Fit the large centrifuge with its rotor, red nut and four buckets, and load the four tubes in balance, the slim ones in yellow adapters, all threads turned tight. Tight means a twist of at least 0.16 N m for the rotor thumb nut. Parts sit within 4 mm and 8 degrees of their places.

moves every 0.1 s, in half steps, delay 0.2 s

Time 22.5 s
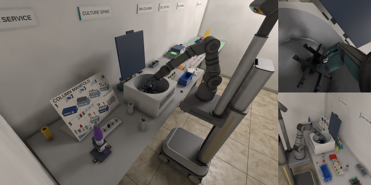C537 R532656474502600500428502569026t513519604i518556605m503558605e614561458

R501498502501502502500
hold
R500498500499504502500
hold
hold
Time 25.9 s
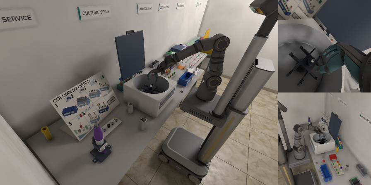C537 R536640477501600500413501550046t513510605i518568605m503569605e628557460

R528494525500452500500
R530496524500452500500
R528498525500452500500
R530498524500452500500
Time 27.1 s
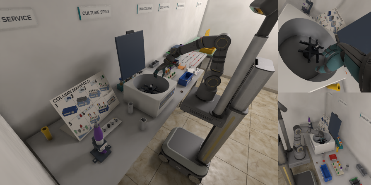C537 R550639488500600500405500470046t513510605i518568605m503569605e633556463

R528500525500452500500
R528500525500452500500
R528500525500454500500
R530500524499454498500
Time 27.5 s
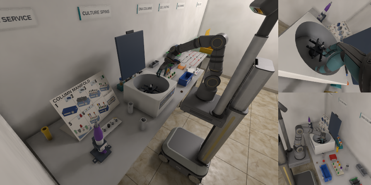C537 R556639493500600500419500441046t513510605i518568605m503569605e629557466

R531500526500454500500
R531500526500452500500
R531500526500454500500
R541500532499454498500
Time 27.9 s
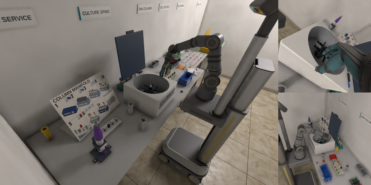C537 R561639497500600500437500423046t513510605i518568605m503569605e624559469

R552500543499458498500
R574500560500470500500
R590502573e499506519
R603510582
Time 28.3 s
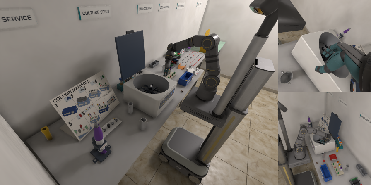C537 R568639503500600500464500407046t513510605i518568605m503569605e620561473

R603522582
R593548575
R579576564
R557604546501500498500
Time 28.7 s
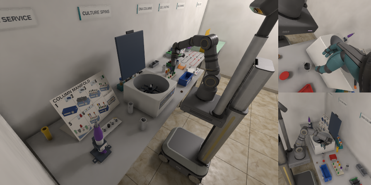C537 R585640516499600500470499405046t513510605i518568605m503569605e620562477

R536620529
R516626512
R506624505e460550547
R500602500
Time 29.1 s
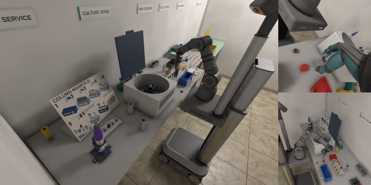C537 R596653524499600499470499405046t513510605i518568605m503569605e616568487

R500576500
R500542500
hold
hold
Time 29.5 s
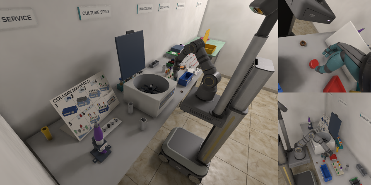C537 R597675525500600499470500405046t513510605i518568605m503569605e610576495

hold
R500520500t500501500i500499500
R500540500m500499500
R501550502
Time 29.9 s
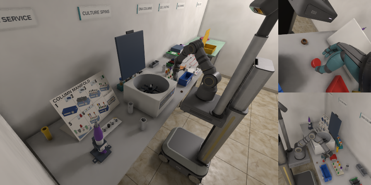C537 R597677525500600500470500405046t513510605i518568605m503569605e609577495

R501540502
R501524502
R500510500
hold
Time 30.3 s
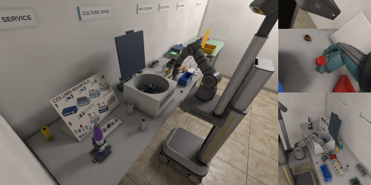C537 R597685526500600500470500405044t513511605i518568605m503568605e608581499

hold
Rt500503500i500497500m500497500
Rt500505500i500495500m500495500
Ri500495500
Rt500504500i500495500m500495500
Rt500504500i500495500m500495500
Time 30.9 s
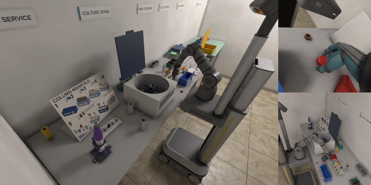C537 R597686525500600500470500405040t513513605i518565605m503566605e607582499

Rt499504500i500495500m500495500
Rt499504500i500495500m500495500
Rt499500500i500499500m500495500
Rt500504499i500497499m500499499
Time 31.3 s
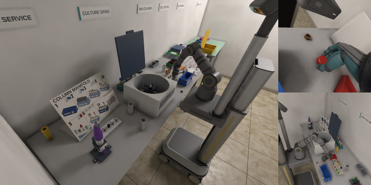C537 R597686525500600500470500405030t513517605i518560606m503560605e607582499

Rt501511498i500494499m500498499
R500496500t502514497i499493498
R500478500
R500454500t501513497i499491498m501496499
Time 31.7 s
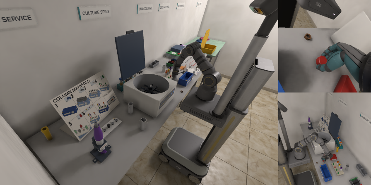C537 R597686525500600500470500405029t513517605i518558605m503558605e607582499

R498420501m501495499e515458464
R495394497
R487376491
R478370483t501514497i500490497m500495498
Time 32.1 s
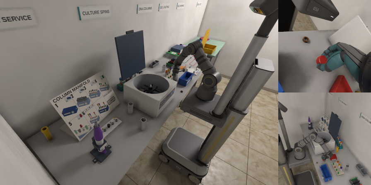C537 R597679526500600500470500405027t513519604i518559605m503559605e609578496

R463374473t501516496i500489497m500494498
R449384461t501517496i499488497
R431400449i499489497
R420414440
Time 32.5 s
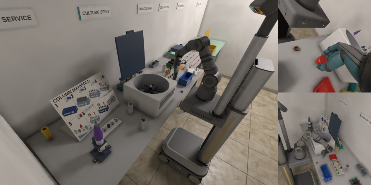C537 R594657523500600500470500405027t513519604i518558605m503558605e615567486

R409428433
R406438428498498501500
R406450428498490501500
R408460429498478501500
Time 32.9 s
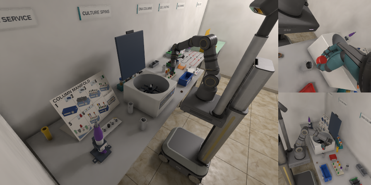C537 R583643515500600501470501405027t513519604i518558605m503558605e619562477

R419472436498466501500
R427480444498458501500
R435486448498454501500e453520495
R437490450501454502500e450522494
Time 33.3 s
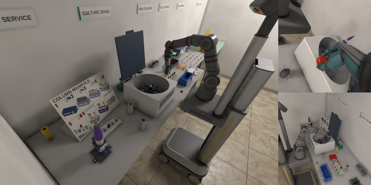C537 R564633501500600500480500402027t513519604i518558605m503558605e617562473

R437494450501454502500
R437498450501454502500
R437498450500454500500
R437500450500454500500
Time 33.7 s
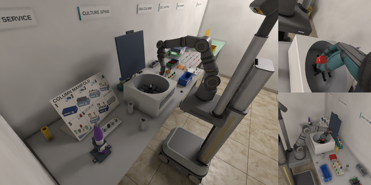C537 R553631491500600500508500400027t513519604i518558605m503558605e609565472

R439502449498454501500
R440510451498454501500
R447528455498454501500
R456548463500458500500
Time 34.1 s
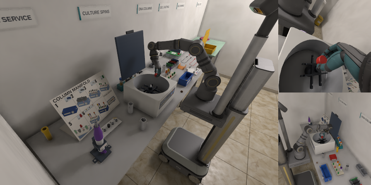C537 R542631482500600500536500407027t513519604i518558605m503558605e599572472

R472558475500468500500
R484556488
R495536497501492502500
hold
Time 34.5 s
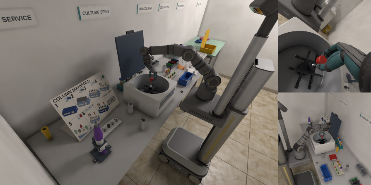C537 R534637476501600500557499418027t513519604i518558605m503558605e589582471

hold
hold
R502508501498502501500
R502516501496502501500
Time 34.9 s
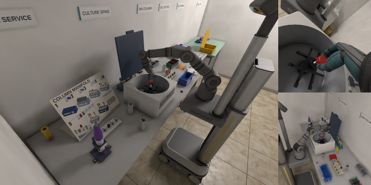C537 R533643475500600500561500421027t513519604i518558605m503558605e588583471

R503522503
R503522503
R502522501t500517496m501494498
R501520502
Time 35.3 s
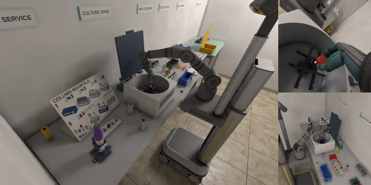C537 R533645475500600499561499421027t513519604i518558605m503558605e588584471

hold
R501506502
hold
hold
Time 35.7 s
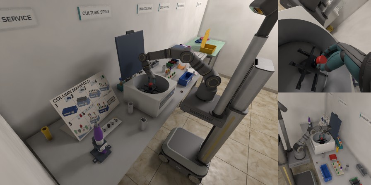C537 R533649475500600499561499421027t513519604i518558605m503558605e587584472

R498500501500532500500e512484497
R498500501500568500500
R498498501500604500500
R498498501498620499500
R496498501498630499500
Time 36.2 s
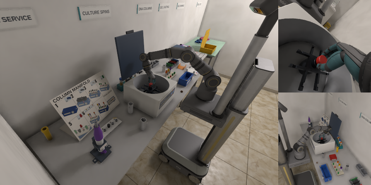C537 R533649475500600499548499412027t513519604i518558605m504558605e589582471

R496498501498632499500e574432474
R494498502499634498500
R495498504499634498500
R495498504499634498500
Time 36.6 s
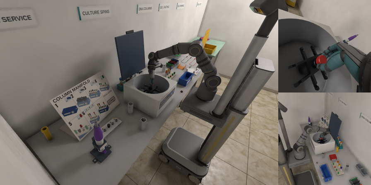C537 R533649474499600498486498401027t513519604i518558605m504558605e600570470

R497498505498632499500
R497500505500622500500
R498500507499614498500
R498500507499600498500e532488461
